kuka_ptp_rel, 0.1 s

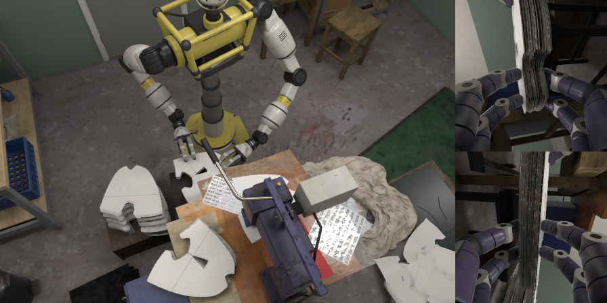R joints -54 4 -12 106 47 39 -45, 287 -370 476, 95 -27 -18, 19 0 98, 31, tips 30 -26 234, 29 30 234, -29 28 233, -29 -29 233. L joints 34 19 -91 78 -2 20 34, 473 -224 474, 9 -98 -18, 2 18 -98, 31, tips 30 28 233, 29 -29 234, -29 -27 233, -29 29 234. Torso joints 561. Camera 1333 -771 2559, -40 27 -88, 56 83 0

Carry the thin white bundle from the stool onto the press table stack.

R: PTP_REL {A1 -0.09, A2 0.07, A3 0.08, A4 0.13, A5 0.05, A6 -0.07, A7 0.03}
R: GRIP(15.9)
L: PTP_REL {A1 -0.12, A2 -0.10, A3 0.29, A4 0.02, A5 -0.79, A6 -0.10, A7 0.68}
L: GRIP(16.4)
